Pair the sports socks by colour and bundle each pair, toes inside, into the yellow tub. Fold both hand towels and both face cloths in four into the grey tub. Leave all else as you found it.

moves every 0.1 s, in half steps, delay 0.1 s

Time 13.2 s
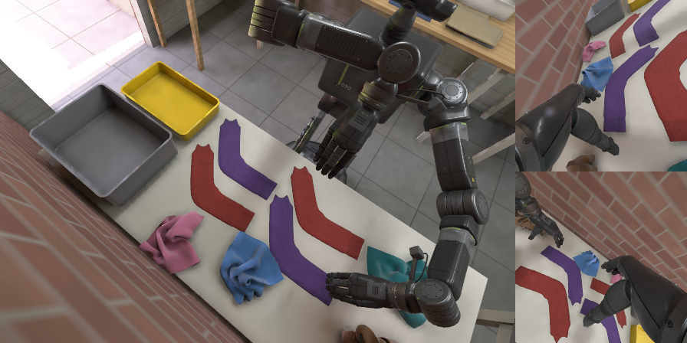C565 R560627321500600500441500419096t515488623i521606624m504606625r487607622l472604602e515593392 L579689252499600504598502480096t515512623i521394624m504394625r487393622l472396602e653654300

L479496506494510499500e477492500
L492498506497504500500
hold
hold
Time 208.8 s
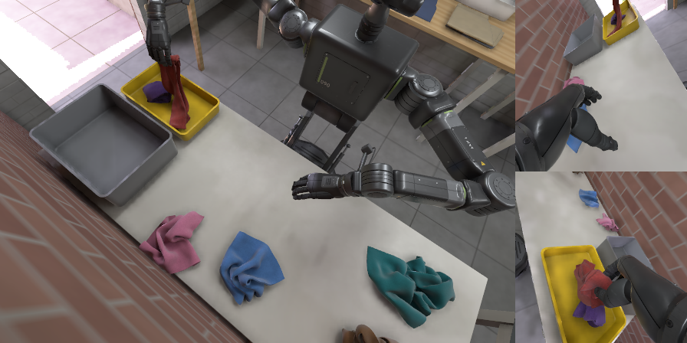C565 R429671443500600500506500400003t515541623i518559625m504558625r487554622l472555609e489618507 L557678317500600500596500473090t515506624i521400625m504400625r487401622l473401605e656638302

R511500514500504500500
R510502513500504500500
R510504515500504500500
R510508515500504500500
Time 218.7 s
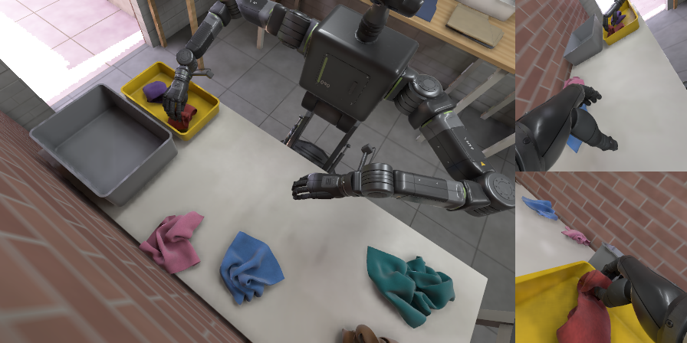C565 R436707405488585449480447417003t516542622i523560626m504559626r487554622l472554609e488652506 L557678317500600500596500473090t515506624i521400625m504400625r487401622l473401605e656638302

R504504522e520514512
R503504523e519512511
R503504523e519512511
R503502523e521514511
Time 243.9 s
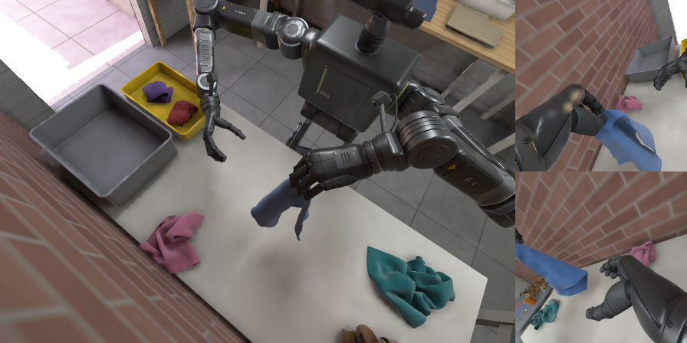C565 R492667348577527443441500420080t515499625i521594626m504594625r488594622l472596607e467641472 L532616300471596496595529513000t515456622i516440626m504443626r487448622l473448609e639611290

hold
hold
hold
hold
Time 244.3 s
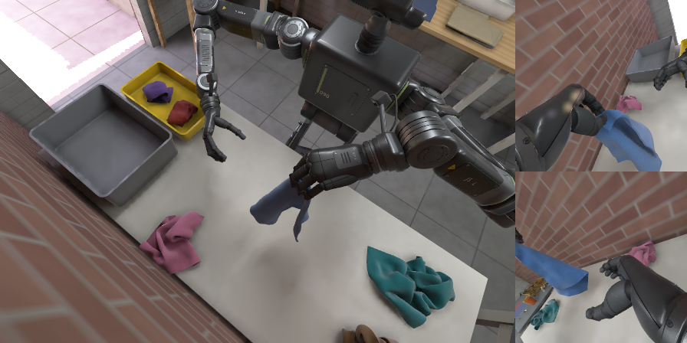C565 R492667348577527443441500420080t515499625i521594626m504594625r488594622l472596607e467641472 L532616300471596496595529513000t515456622i516440626m504443626r487448622l473448609e639611290

hold
hold
hold
hold
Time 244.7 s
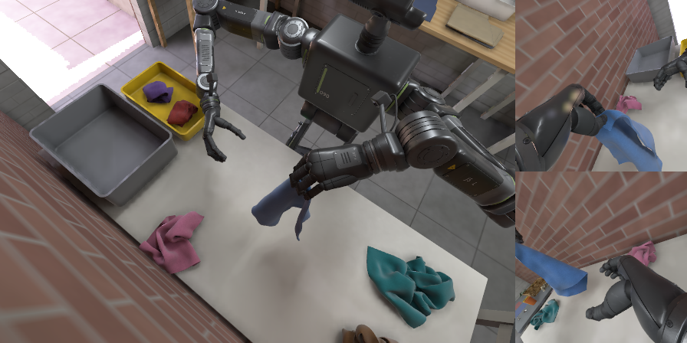C565 R492667348577527443441500420080t515499625i521594626m504594625r488594622l472596607e467641472 L532616300471596496595529513000t515456622i516440626m504443626r487448622l473448609e639611290

hold
hold
hold
hold
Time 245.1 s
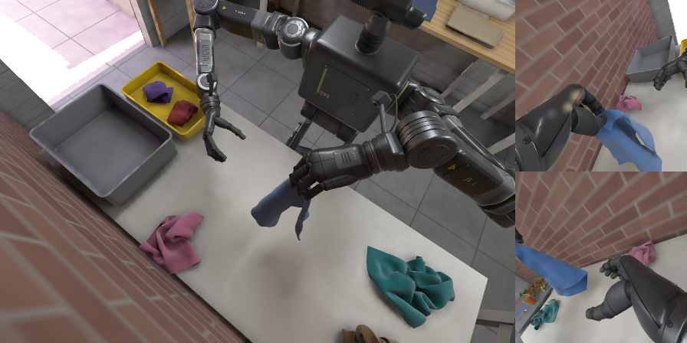C565 R492667348577527443441500420080t515499625i521594626m504594625r488594622l472596607e467641472 L532616300471596496595529513000t515456622i516440626m504443626r487448622l473448609e639611290

hold
hold
hold
hold
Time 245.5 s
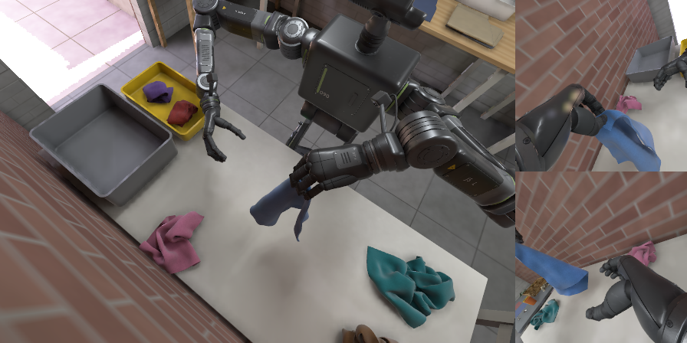C565 R492667348577527443441500420080t515499625i521594626m504594625r488594622l472596607e467641472 L532616300471596496595529513000t515456622i516440626m504443626r487448622l473448609e639611290

hold
hold
hold
hold
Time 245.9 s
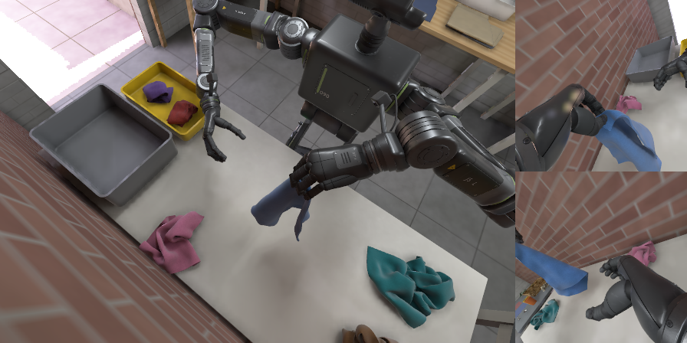C565 R492667348577527443441500420080t515499625i521594626m504594625r488594622l472596607e467641472 L532616300471596496595529513000t515456622i516440626m504443626r487448622l473448609e639611290

hold
hold
hold
hold
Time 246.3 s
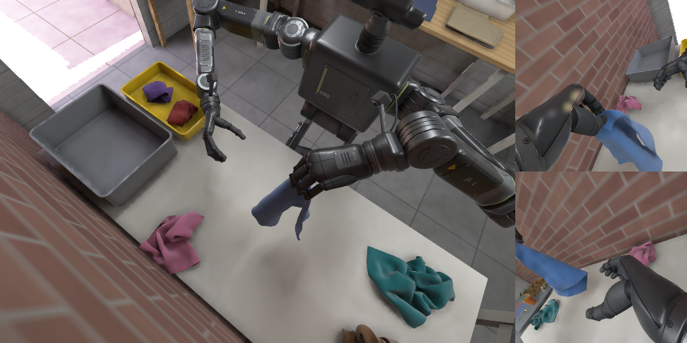C565 R492667348577527443441500420080t515499625i521594626m504594625r488594622l472596607e467641472 L532616300471596496595529513000t515456622i516440626m504443626r487448622l473448609e639611290

hold
hold
hold
hold
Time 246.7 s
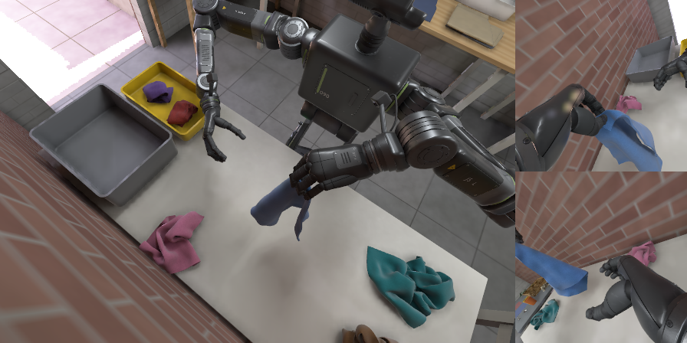C565 R492667348577527443441500420080t515499625i521594626m504594625r488594622l472596607e467641472 L532616300471596496595529513000t515456622i516440626m504443626r487448622l473448609e639611290

hold
hold
R503498500t500499500 L501496502498498501500
R509500498498504497500t501501500m500499500 L498486501498494504500
R513502500495510494500t501500500l500499500 L496476501499488506500
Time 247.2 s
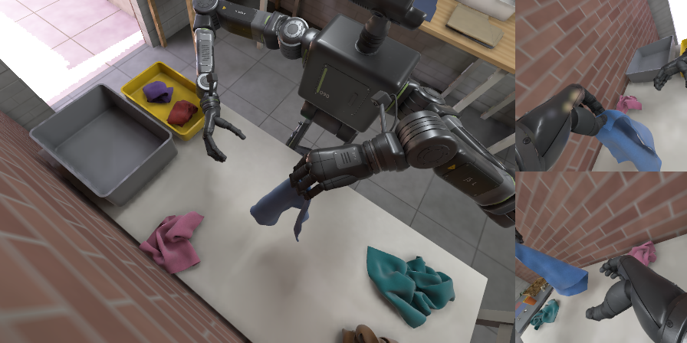C565 R492667348577527443441500420080t515499625i521594626m504594625r488594622l472596607e467641472 L532616300471596496595529513000t515456622i516440626m504443626r487448622l473448609e639611290

R516504498494512492500t500501500 L494468499499486506500
R514504499493514491500t500499500l500501499 L493466501498484507500
R516504498491514492500t500501500r500499500l500500501 L490466500499484508500
R514504499491514492500t500507501i499497501m500498500 L490468500499484508500
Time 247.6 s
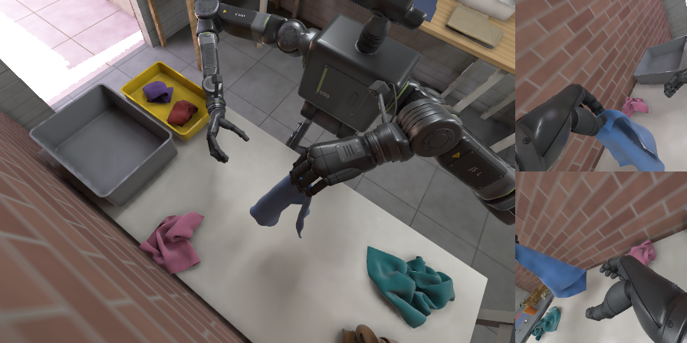C565 R495667348574520436435500424079t515500625i521594626m504593625r488595622l472595607e468647473 L530611300468594492592533521000t515456622i516440626m504442626r487448622l473448609e637608291

R515504496491514492500t500502500i500499500m500499500 L492468499498484507500
R515504496491514492500t500503500i500498500m500499500r500499500 L493468501498484507500
R514504499492514493500t500496499i500503499r500500499 L493466501498484507500e491472512
R514504499492514493500t500498500i500502500r500499500e514540502 L492466499498484507500e490470513
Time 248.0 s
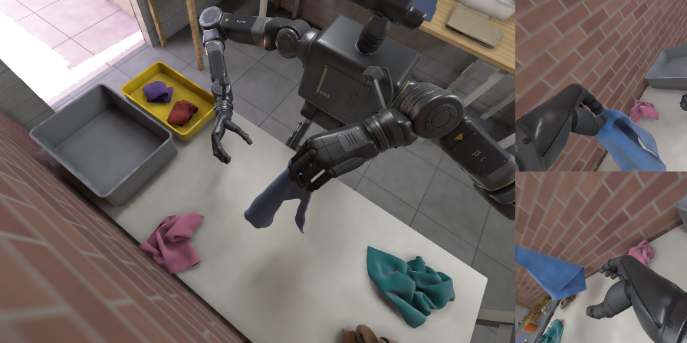C565 R497668347568512428427500431074t515503625i521592626m504592625r488594622l473594607e472658475 L528604299464592487587538531000t515456622i516440626m504442626r487448622l473448609e635604293

R516504498491514492500t500504500i500498500m500498500e514540499 L492466499497484505500
R515504496491514492500t500501500i500497500m500499500r500499500l500499501 L492468499497484505500
R515504496489514493500t500503500i500499500m500499500 L492466499496482508500
R515504496491514495500t500498500i500500499m500501500 L492468499496482508500
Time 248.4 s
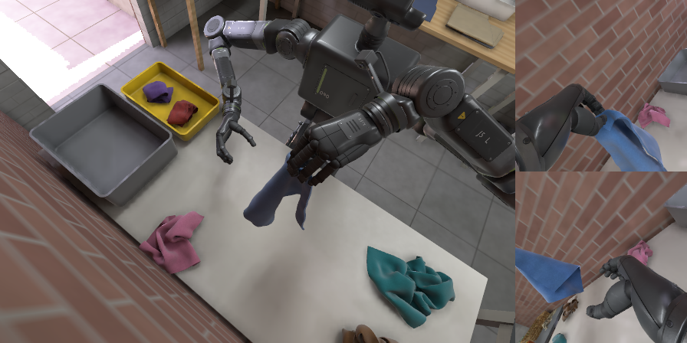C565 R499669346561504421420500439072t515504625i521591626m504591625r488593622l472594607e475666475 L526597299462591481581542540000t515456622i516440626m504442626r487448622l473448609e632598296

R518504496491512495500r500499500e523546494 L493468501495484507500
R518504496491512495500m500499500l500499500 L491468502497484505500
R516506495489514493500t500501500i500498501 L490466500497484505500
R515504496489514493500t500498500i500499501m500499500 L490466500497484505500
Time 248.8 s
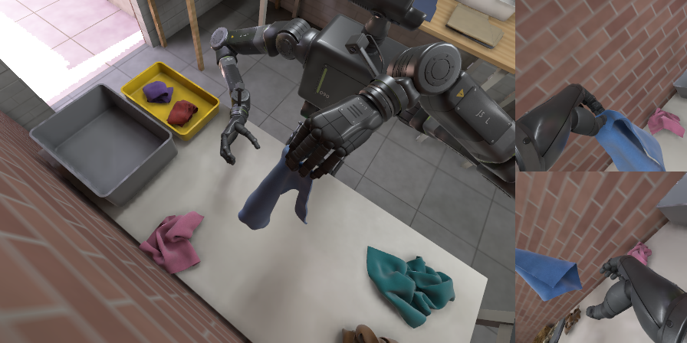C565 R502670346553496415415500447074t515502625i521591625m504591625r488592621l473593608e481677474 L523591299461588474574547548000t514456622i516440626m504442626r487448622l473448609e629593298

R515504496491514495500t500499500i500498501r500499500 L492468499495484507500
R515504496489514496500t500505500i500496500m500499500 L492468499495484507500
R518504496489514496500t500501500i500500499l500500501 L490468500495484507500
R515504496489514496500t500504500i500499500m500498500r500499500l500499501 L490466500495484507500
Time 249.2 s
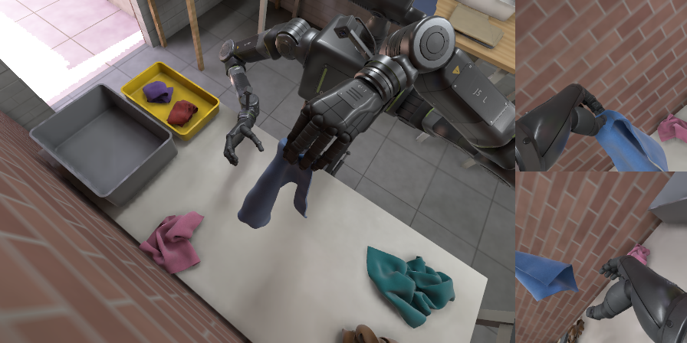C565 R505671345543487411410500456072t515503625i521589626m504590625r488591621l473592608e490689472 L521584298460586467566552555000t514456622i516440626m504442626r487447622l473448609e624588302

R516504495489514496500t500499500i500502500m500501500l500499501 L490468500497484505500
R515506496489514496500t500500499m500501500 L492468499495484504500
R512504496m500501500 L494476499495488504500
R506500498
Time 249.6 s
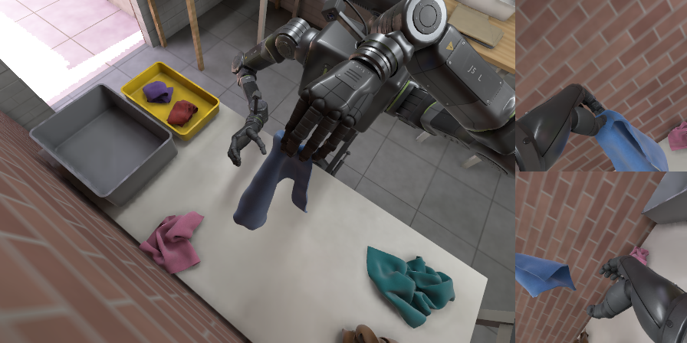C565 R507672344533478408406500466070t515504625i521589626m504590625r488590621l473591609e502700470 L519577298462583460557555560000t514456622i516440626m504442626r487447622l473448609e619584306

R502498499500500500500
hold
hold
hold
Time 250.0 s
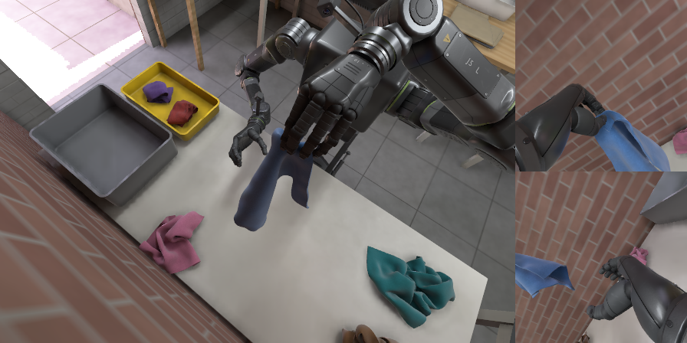C565 R508672344532478408406500467070t515504624i521589626m504590625r488590621l473590609e504701470 L518576298462582458555557561000t514456622i516440626m504442626r487447622l473448609e618583307

hold
R499498498
L499500498
hold
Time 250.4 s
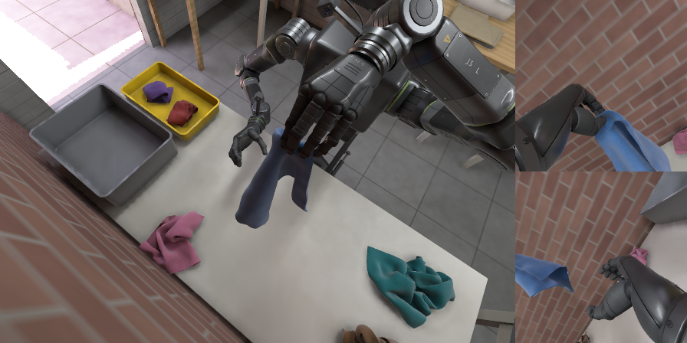C565 R508672344532478408406500467070t515504624i521589626m504590625r488590621l473590609e504701470 L518576298462582458555557561000t514456622i516440626m504442626r487447622l473448609e618583307

hold
hold
hold
hold
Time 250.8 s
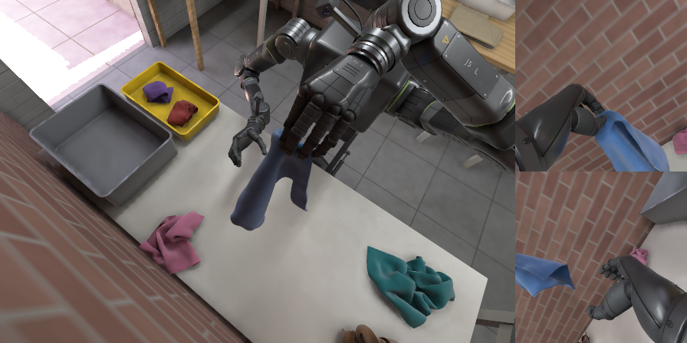C565 R507672344532478408406500467070t515504624i521589626m504590625r488590621l473590609e504701469 L518576298462582458555557561000t514456622i516440626m504442626r487447622l473448609e618583307

hold
hold
hold
hold
